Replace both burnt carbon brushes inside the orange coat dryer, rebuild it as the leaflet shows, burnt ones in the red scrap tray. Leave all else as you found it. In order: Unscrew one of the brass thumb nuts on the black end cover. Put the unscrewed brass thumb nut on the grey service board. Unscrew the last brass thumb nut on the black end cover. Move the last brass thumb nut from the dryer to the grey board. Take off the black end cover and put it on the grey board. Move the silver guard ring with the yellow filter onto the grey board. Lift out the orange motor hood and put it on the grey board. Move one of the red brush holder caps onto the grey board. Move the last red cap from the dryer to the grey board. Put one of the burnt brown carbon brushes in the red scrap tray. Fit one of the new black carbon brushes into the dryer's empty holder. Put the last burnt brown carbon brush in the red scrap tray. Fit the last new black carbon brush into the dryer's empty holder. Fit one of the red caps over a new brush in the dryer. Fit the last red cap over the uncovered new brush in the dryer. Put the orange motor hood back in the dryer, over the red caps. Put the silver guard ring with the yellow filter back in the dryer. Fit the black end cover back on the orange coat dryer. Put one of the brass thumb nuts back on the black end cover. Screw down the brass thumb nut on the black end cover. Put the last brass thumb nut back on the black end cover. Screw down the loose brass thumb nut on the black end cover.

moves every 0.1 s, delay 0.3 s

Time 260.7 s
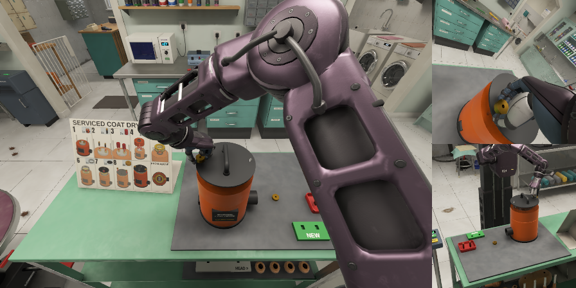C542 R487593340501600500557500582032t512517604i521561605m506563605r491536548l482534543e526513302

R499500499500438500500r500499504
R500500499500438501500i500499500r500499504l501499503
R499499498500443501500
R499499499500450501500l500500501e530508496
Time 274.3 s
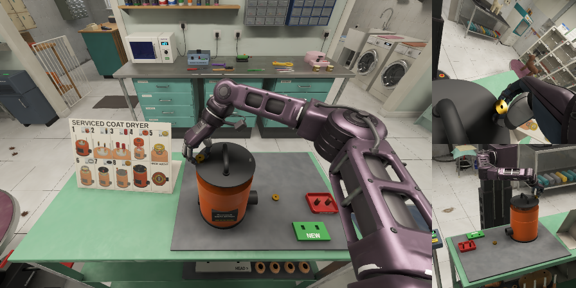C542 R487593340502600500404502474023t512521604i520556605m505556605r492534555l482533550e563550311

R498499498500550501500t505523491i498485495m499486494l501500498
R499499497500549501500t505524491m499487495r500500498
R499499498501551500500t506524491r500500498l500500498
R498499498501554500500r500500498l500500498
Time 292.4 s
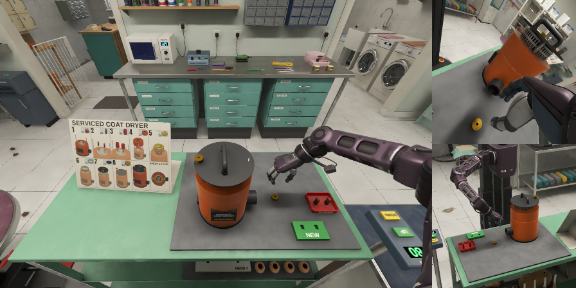C542 R557633345500600499400500492038t513514605i520564605m505565605r492534556l482532550e592563293

R501514500
hold
R499499499
hold
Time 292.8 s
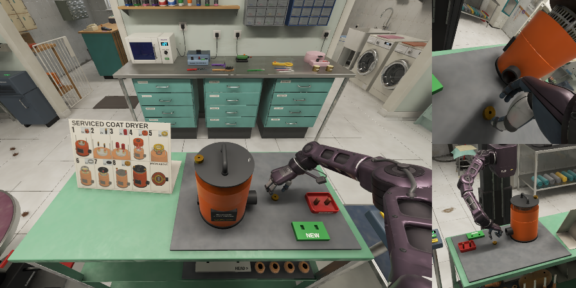C542 R559649347500600500402500483038t513514605i520564605m505565605r492534556l482532550e585572297

hold
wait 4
R500507499
R500516498
R499520498
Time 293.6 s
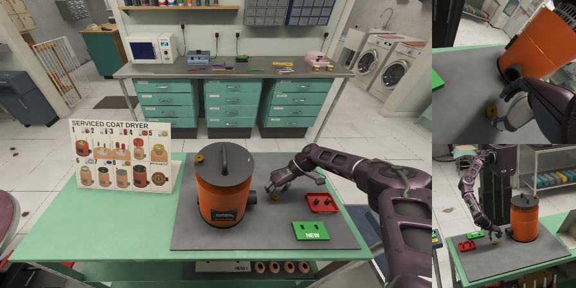C542 R559649347500600500402500483038t513514605i520564605m505565605r492534556l482532550e585572297

R499518499t500505500i500495500m500496500
R499512499
R499506499t500505500i500495500m500496500
R499502499t500504500i500495500m500496500
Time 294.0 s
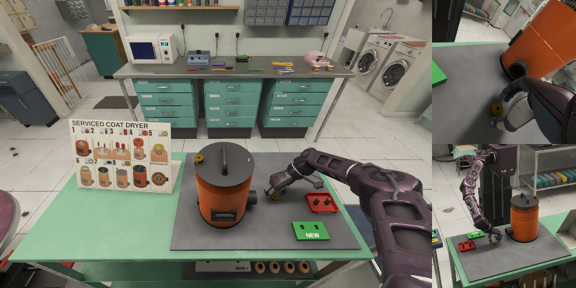C542 R559655347500600500402500483036t513515605i520563605m505564605r492534556l482532550e582577297

Rt500504500i500495500m500496500
Rt500504500i500495500m500496500
Rt500500499i500499500m500496501
Rm500496501
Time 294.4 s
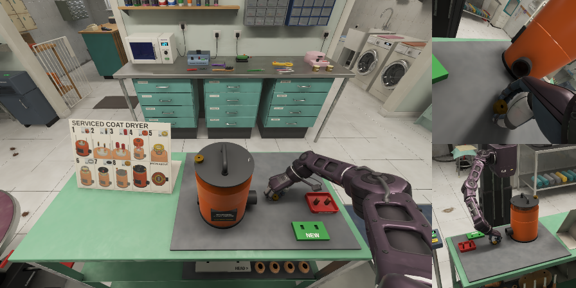C542 R559657347500600500402500483025t513520605i520557605m505559605r492534556l482532550e581579298

Rm500495500
Rt500505500i500496499m500498499
Rt501512498i499493498m500497498r500500498l500500498
Rt501511498i499495499
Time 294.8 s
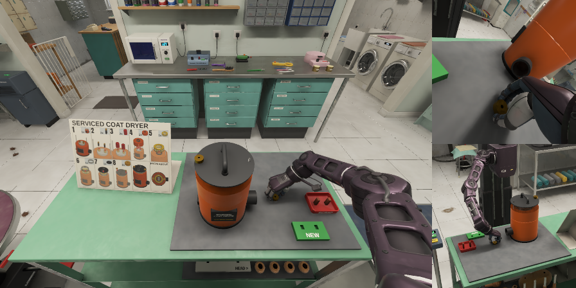C542 R559657347500600500402500483023t513519604i520556606m505555606r492534556l482532550e581579298

R499490499t501513497i499494499m500495498r500500497l501500498
R499474499t501514496i499492498l501500498
R498458498m500494498r500500498e520468495
R496447495500501500500t501514496i499491497m499493497r500500498l500500498
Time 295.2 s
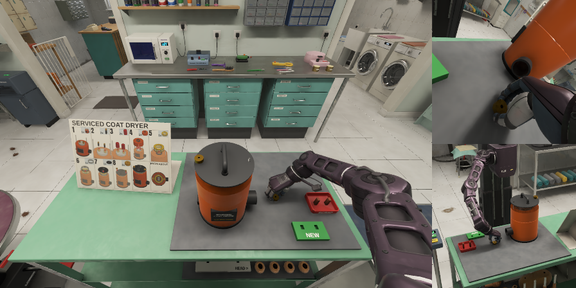C542 R559656347500600500402500483020t513522604i520555606m505554605r492534554l482532548e582578297

R494441494499503500500t502515496i499490497r500500498l500500498
R494439493499504500500t502517495i498489497m499492497r500500498
R494439493500504500500t503520494i498489497m500491497r500500498l500500498e519467485
R493439492500503500500i498488496r500500498l500501498e515469486
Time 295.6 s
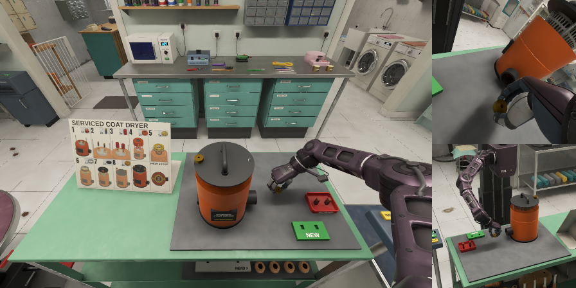C542 R558637346501600500401501484019t512522604i520555605m505554605r492534551l483533546e590565294

R493440492499503500500t503521493r500501498e512473486
R493439493499504500500e510474486
R489440493500504500500e507476489
R482443493500504500500e503478493
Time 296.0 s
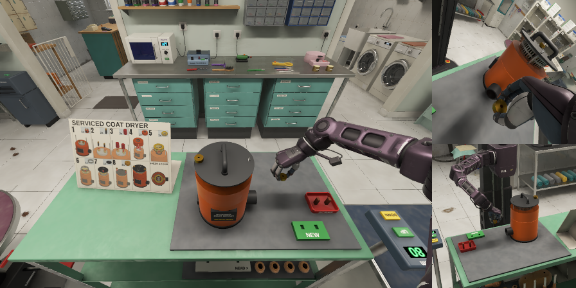C542 R556611343501600500401501490019t513522604i520554605m505553605r492534548l482533544e597553288

R472450494499499500500r499501499l500501499e496480500
R460458495499491500500t502517495i498489497m500493497e485481513
R450470496499483500500t501514496i498491497m500495497e476484522
R444483497500480500500m500495498r500501499l500501500e469490529
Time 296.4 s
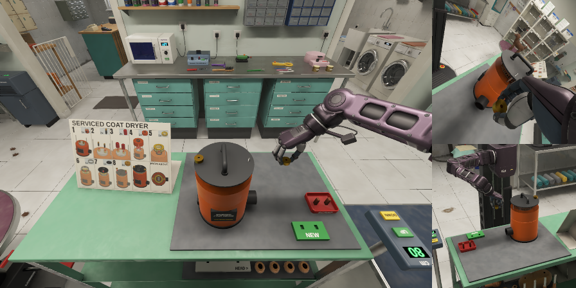C541 R548590341501600500400501492019t513522604i520555605m505553605r492535548l482534543e598544285

R449496498500481501500e469495528
R460508498500483501500
R477511499500488501500t502516495i499490497m500493497
R490507499500494500500t502518495i499489497m499492497
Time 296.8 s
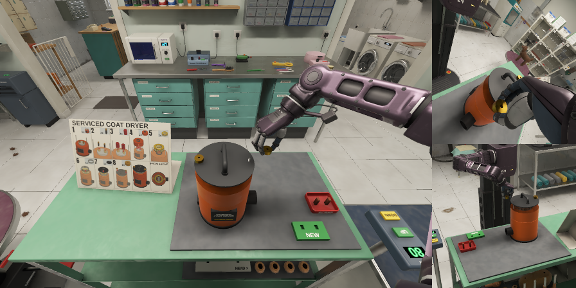C542 R528585340501600500406501467020t512522604i520555605m505554605r492536547l482535543e588539295

Rt502516495m499493497
Rt502514496i498491497m500494498
hold
R498500499
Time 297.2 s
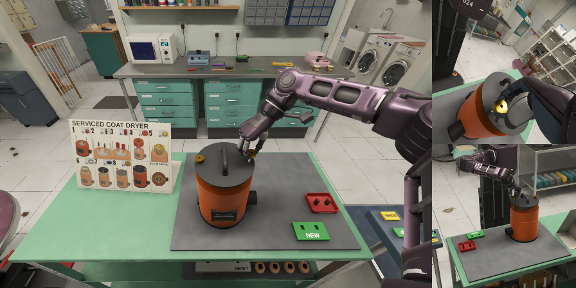C542 R524588340501600500409501459019t512522604i521555606m505554605r492536547l482535543e583540299

R498503499
R497506499500501501500
R497507499
R498506499
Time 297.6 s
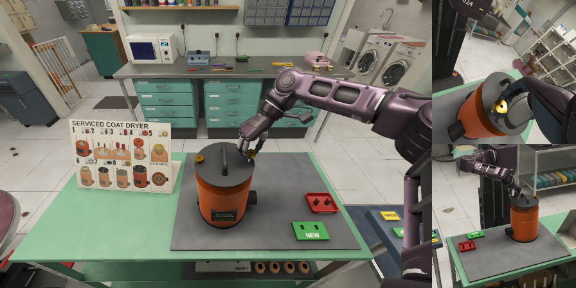C542 R524588340501600500409501459020t513522604i520555605m506554605r492536547l482535543e583540299

R499505499
R499504499
hold
hold
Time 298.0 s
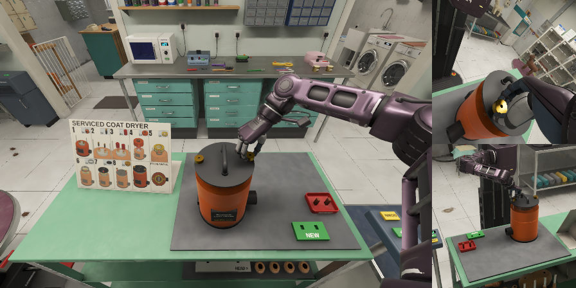C542 R524591340500600500408500460020t513522604i520555605m506554605r492536547l482535543e583542300

hold
R499502499
R499504499501504500500t502517495i499490497
R499503499501523499500t502516495e515495487
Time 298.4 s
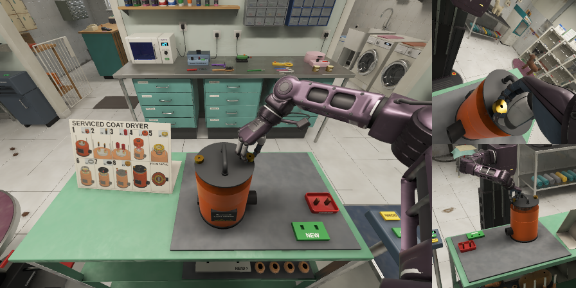C542 R524591340500600500408500460020t513522604i520555605m506554605r492536547l482535543e583542300

R500500499500544499500t501516496
R500500498500556500500t502518495i498490497m499493497e528484471
R500500499501557501500t503521494i498488497m499492497
R500500499501551501500e510471479
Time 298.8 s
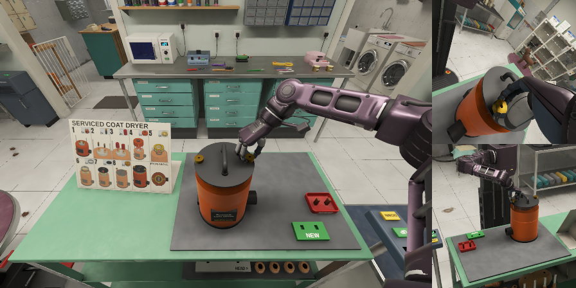C542 R524592340501600500400501497019t512522604i521554605m506554605r492536547l482535543e588540296

R499500499501546501500t504519494
R499501498500541500500t503516495i498490496m500493497e495472491
R499501497499541500500t503512497i498492497m500495498e497489497
R499501498499543500500t504511498i498493498e500506504
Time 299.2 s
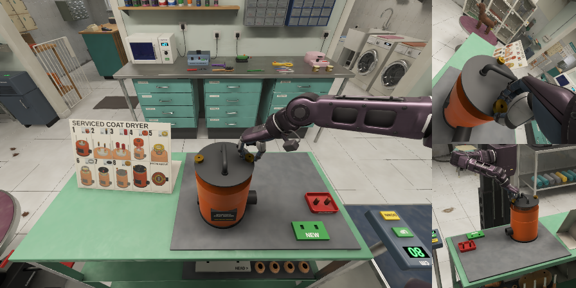C541 R524592341501600501416500555019t512523604i521555606m505554605r492536547l482535543e592530287

R499500498500546500500t505514497i498491498m500493498e498516511
R499500498501551500500t505518495i498489497m500491497
R499500498501557500500e469495524
R498501498500561499500t504514496i499490497m499493497e451473526
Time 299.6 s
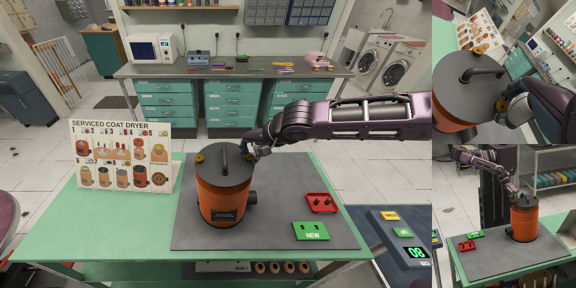C542 R524592340500600499458501591020t511523604i520555606m505555605r492536547l482535543e591529288

R498501498500562499500t503511497m499494498e435458522
R498501498500563499500t503510497i499492497m500495498e423452515
R498501498500563498500t503508498i499494498m500496499e418457507
R498500498500563498500t501503500i500498500m500499500e422471504
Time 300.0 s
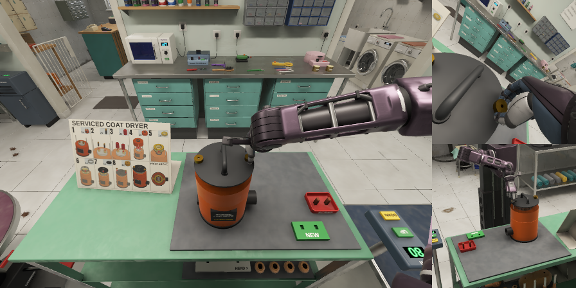C542 R524593340499600500535500594019t512523604i520555606m505554605r492536547l482535543e575521297

R498500498500558499500t500499500i500501500m500501500e443490506
R498500499500522500500t500498500i500503500m500503500
R498500500499477500500t500496500i499505500m500504500
R499499499499447500500t501493500i499507500m500507500r500500501l500499501
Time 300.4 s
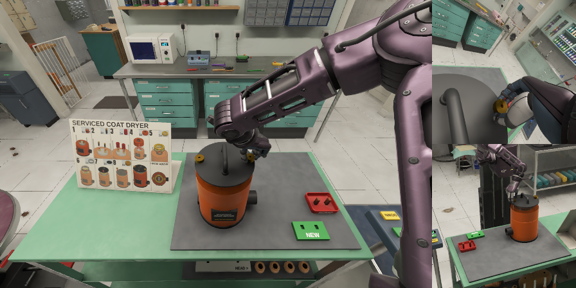C541 R525592340500600501595499532023t512521605i521557606m505556606r492536547l482535543e548509299

R499499498499439500500t501496500i500505500m500507500r500498505l500498504e551503488
R498499497500437500500i500502500m500503500r500499504l500499503e570522490
R498500499500437500500r500498504l501498503e582543490
R499500500500438500500r500498503l501499504e581556486
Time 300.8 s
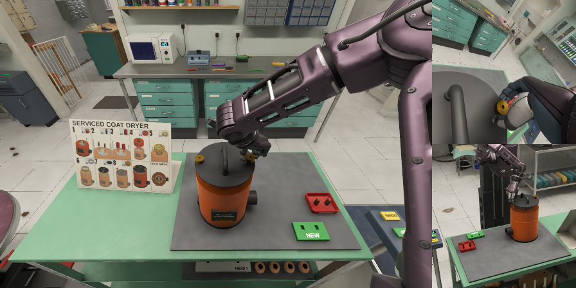C541 R524592340500600499555500584035t513516605i520563606m505563606r492535550l482534545e557508297

R501500500500440500500r500499503e569558481
R501499499501443500500
R500499499500447501500
R499499500500450501500r500501501
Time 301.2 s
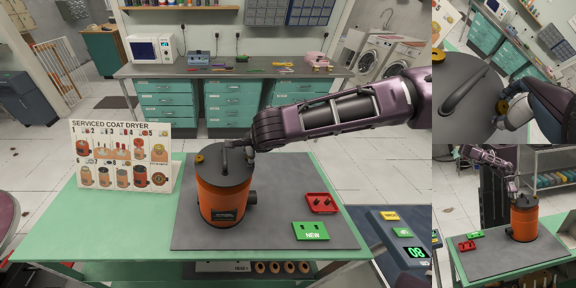C542 R524593339501600499484501599035t513516604i520563606m505563606r492533553l482532549e586526291

R499500501500453501500e512524497
R500500502500454501500t500502500i500497500m500497500e508534504
R500500501499451501500t500505500i500494500m500494500
R499500500499446501500
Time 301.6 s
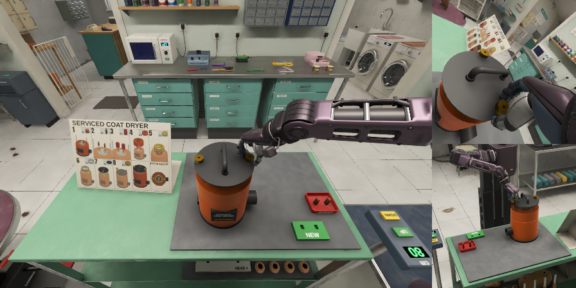C541 R524592340501600501425501566035t513516604i520563606m505563606r492534555l482533550e594535287

R498499499500442500500t500505500i500494500m500494500
R498500499500439500500t500504500m500499500
R498499499500453501500t499500500i500498499m500498499e473505523
R498499499500475501500t500510497i499495498m500494497r500500499l500500499
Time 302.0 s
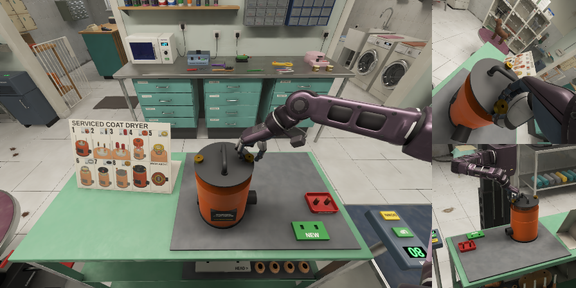C542 R524592340501600500400501502024t513521605i520558606m505557606r492534555l482533550e591545293

Rt500520493i499491497m500490496r500500497l500500498
Rt501527490i498488496m500488495
Rl501500498
R498499499501505499500i498488496m500488495r500500498l501501498
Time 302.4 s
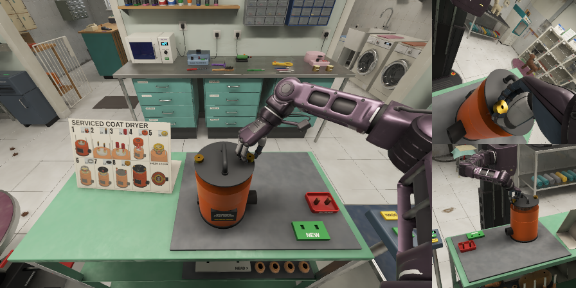C542 R524592340499600500408499460020t514522604i520554605m505554605r492534554l482533549e584546299

R499500499501525499500r500500498
R499500499501547499500r500500498l500500498
R499500499500558500500r500500498l500500498e530488471
R499500500500559500500e521476474
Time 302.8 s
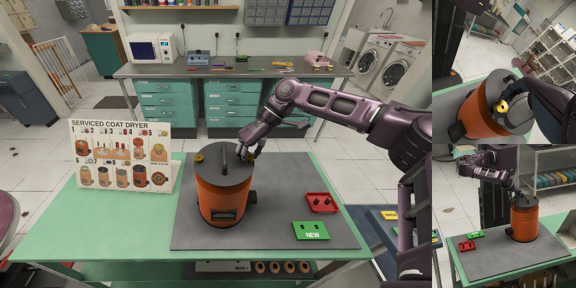C542 R524592340500600500404501471019t515522604i519554605m506554604r492534551l483533546e586546298

R499500500501554501500i499489497r500501498l500501498
R499500499501549500500
R499500499500547501500t502523492i499490497e498476493
R499500499500547500500t503521493m499488496r499501499l500501499
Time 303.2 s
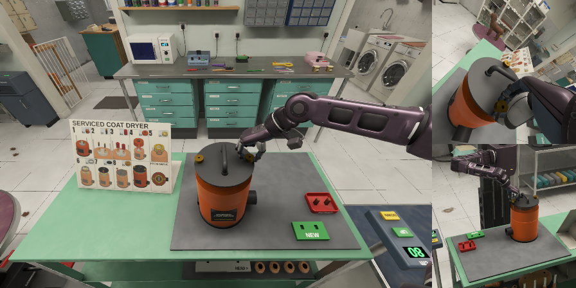C541 R524593340501600500411501545019t513523604i519554605m506555605r492534549l482534544e594539289

R499500499500548500500t503519494i499492497m499490496
R499500499500552500500t503517495i499493498m499491497
R499500499501557500500t503516495m499490496r500501499e470486522
R499500499501561500500t503517495e455477526
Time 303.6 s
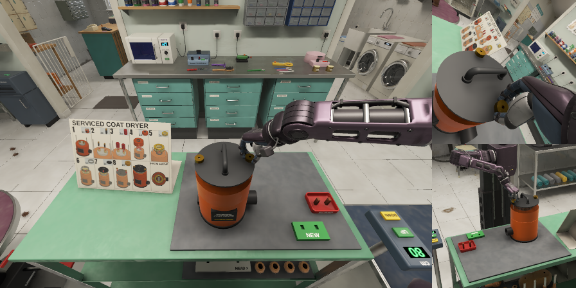C542 R524592340501600500462501593019t513523604i521554605m506555605r491535547l482535543e592531288

R498500498500562499500t503518494i498491497m499489495e439462523
R498500498499563499500t503521493i498490497m499488495e426454517
R499500498499563498500t503520494m499489496e419455508
R499499498500563499500t501509498i499496499m500495499e422467504
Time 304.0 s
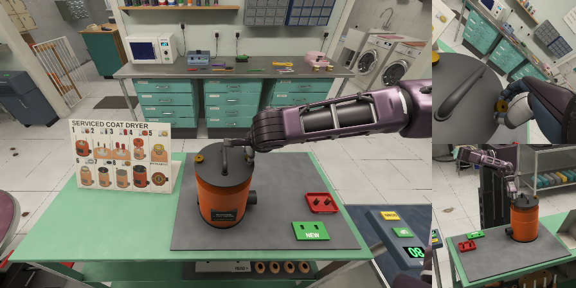C542 R524593340500600500541500591019t514523604i520554605m505555605r491536547l482535543e576522297

R499499498500563499500t500499500i500501500m501501500e437486505
R499499498500529499500t499497500i500503500m501503500
R499500498499485499500t500496500i500504500m500504500
R500500498499451500500t500494500i500507500m500506500r500500501l500499501
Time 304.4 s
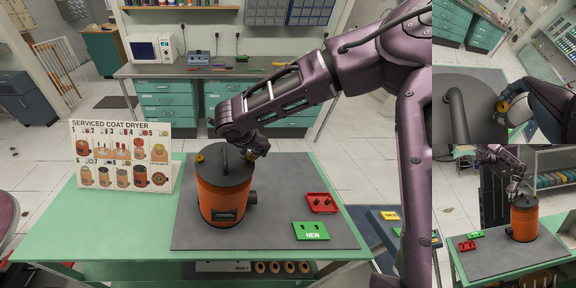C542 R525592340500600500594500534022t514522604i520555605m505557605r491536547l482535543e549509300

R500499497500440500500t499496500r500498505l500498504
R499499497500438501500m500503500r500499504l500499503e566516489
R497500498500438500500l501498503e580539491
R498500500500437501500r500498503l501500504e584556487
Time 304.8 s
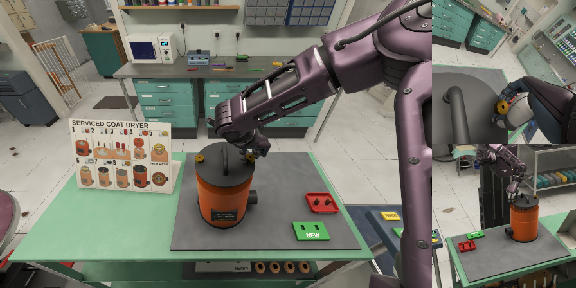C541 R524592340501600500558500581033t513517604i521562605m505563605r492535550l482533545e556508297

R500500500500438500500i499500500r500498503e573560482
R501499500500441500500r500499503
R501499500500446500500l500500501
R499499500500449501500
